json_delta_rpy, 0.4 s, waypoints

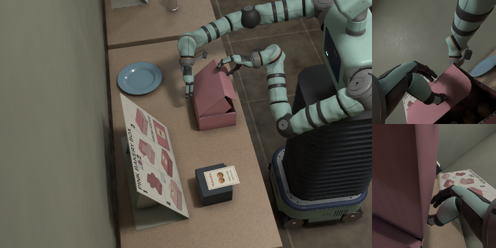R 653 -57 70, 9 19 -98, 10 98 20, 30, tips 12 18 105, 18 61 105, 4 60 105. L 507 -62 173, 73 6 -68, -68 -5 -73, 42, tips 12 -12 104, 18 -67 105, 4 -67 105. Base. Camera 715 1206 1496, -2 -61 -79, -99 10 -6

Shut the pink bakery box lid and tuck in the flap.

{"right": {"position": {"x": 0.3, "y": 0.0, "z": -0.3}, "thumb": {"thumb_x": 0.1, "thumb_y": 0.0, "thumb_z": 0.0}, "index": {"index_x": 0.0, "index_y": 0.2, "index_z": -0.2}, "middle": {"middle_x": 0.0, "middle_y": 0.1, "middle_z": 0.0}}, "left": {"position": {"x": 15.5, "y": 1.3, "z": -22.0}, "rotation": {"roll": 0.6, "pitch": -3.6, "yaw": 0.2}, "grip": 0.55, "thumb": {"thumb_x": 0.4, "thumb_y": 1.9, "thumb_z": 1.0}, "index": {"index_x": 0.0, "index_y": -0.2, "index_z": 0.0}, "middle": {"middle_x": -1.0, "middle_y": 0.0, "middle_z": 1.0}}, "base": {"forward": -0.1, "left": 0.1, "turn_left": 0.0}}
